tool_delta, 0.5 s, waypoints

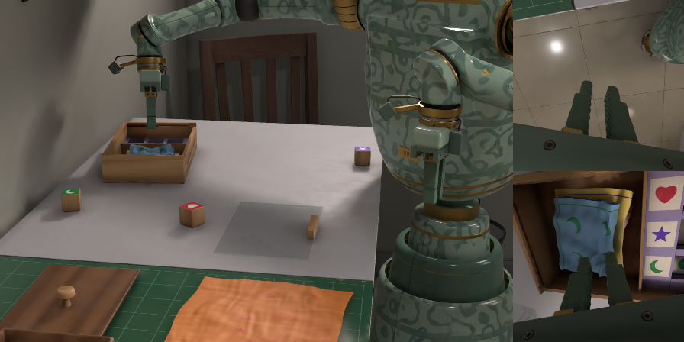R -246 550 1900, 0 96 -28, -9 28 96, 16. L 287 499 1306, -1 100 -1, 52 1 85, 16. Base. Camera 650, 0 33 94, 100 0 0

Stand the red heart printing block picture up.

R497491498484486408500 L500500500 B500500500
